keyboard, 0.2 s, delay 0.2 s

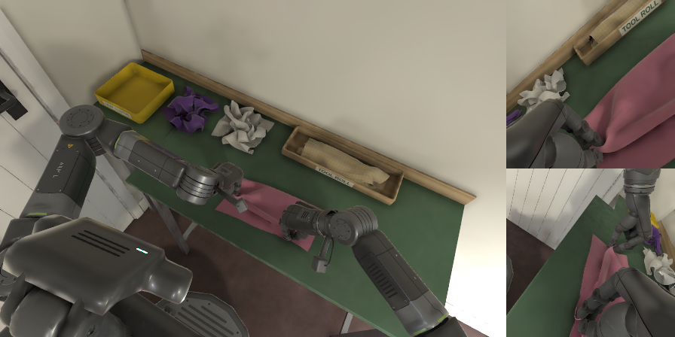R 128 752 260, -1 100 0, -83 -1 56, 0, tips 15 37 125, 24 49 125, 8 51 127, -10 43 56, -22 42 51. L -31 753 382, 0 100 0, -52 0 -85, 0, tips 15 -39 125, 24 -50 126, 8 -49 126, -10 -43 56, -22 -42 51. Base. Camera 775, 3 85 52, 100 -4 0

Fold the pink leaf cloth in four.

R> f1 L> f2
